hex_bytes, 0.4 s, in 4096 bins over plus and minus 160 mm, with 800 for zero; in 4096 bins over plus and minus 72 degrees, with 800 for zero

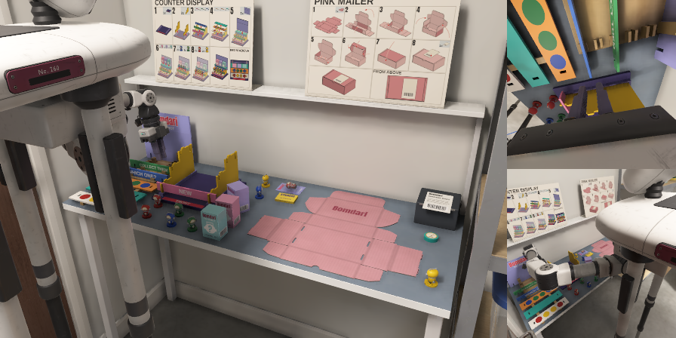R -373 622 1512, 16 98 -9, 46 0 89, 18. Base. Camera 737, -2 41 91, 100 4 0

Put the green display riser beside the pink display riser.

BBDA58899800800800D62800800800
